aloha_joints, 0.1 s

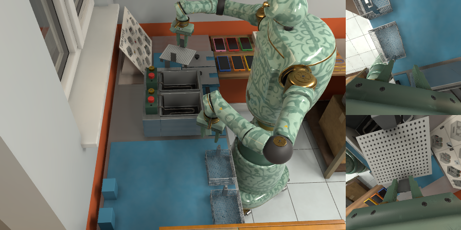R joints 71 55 -53 105 134 -141 33, 462 -315 243, 0 0 -100, 91 -42 0, 30. L joints 93 66 -92 125 120 -106 153, 379 284 195, -1 0 -100, 87 -50 -1, 50. Torso joints 369. Base. Camera 552 1066 1226, -2 -66 -75, -100 4 -1
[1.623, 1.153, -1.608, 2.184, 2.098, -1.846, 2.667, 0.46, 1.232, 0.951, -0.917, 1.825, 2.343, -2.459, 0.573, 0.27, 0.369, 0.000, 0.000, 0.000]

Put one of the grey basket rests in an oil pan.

[1.621, 1.154, -1.608, 2.184, 2.096, -1.844, 2.665, 0.46, 1.270, 0.918, -0.959, 1.855, 2.367, -2.462, 0.564, 0.00, 0.370, 0.000, 0.000, 0.000]
